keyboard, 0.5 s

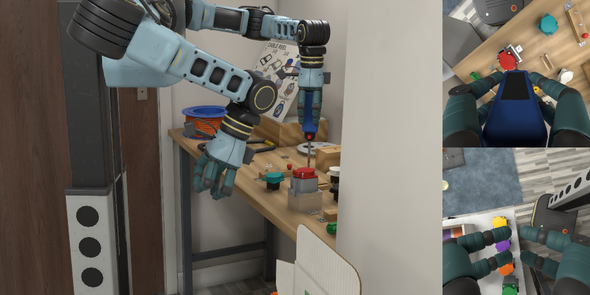R -37 378 980, -43 90 -8, -17 0 98, 9, tips 19 -13 109, 19 12 109, -19 13 109, -19 -13 109. L 232 329 1433, -1 100 -1, 25 1 97, 32, tips 18 24 130, 19 -24 130, -19 -25 130, -19 26 131. Base. Camera 575, 0 28 96, 100 1 0

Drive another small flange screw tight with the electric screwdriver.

L> a3 s1 l1 x15 index 0 0 1 ring 0 0 1
